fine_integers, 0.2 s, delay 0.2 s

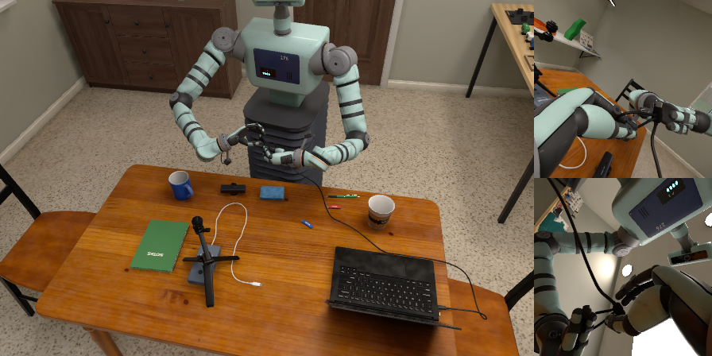R 414 62 292, 9 99 9, -89 4 46, 24, tips 13 22 104, 18 58 105, 4 59 106. L 431 88 260, -49 -86 -17, -87 49 0, 0, tips 14 -35 106, 21 -39 105, 4 -36 104. Base. Camera 1402 538 1151, -65 -30 -69, -39 92 -4
41377,6238,29202,-8108,14933,15425,2412,1299,2158,10413,1753,5792,10475,352,5869,10567,43147,8760,25972,9088,-15648,7671,0,1351,-3458,10592,2073,-3941,10468,385,-3566,10389,0,0,0

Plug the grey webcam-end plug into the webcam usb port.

41368,6128,29147,-8109,14933,15422,1777,1292,2498,10420,1754,5534,10484,352,5260,10463,43152,8784,25969,9088,-15644,7669,0,1419,-5397,9888,1666,-2868,9940,354,-3405,10287,0,3,0
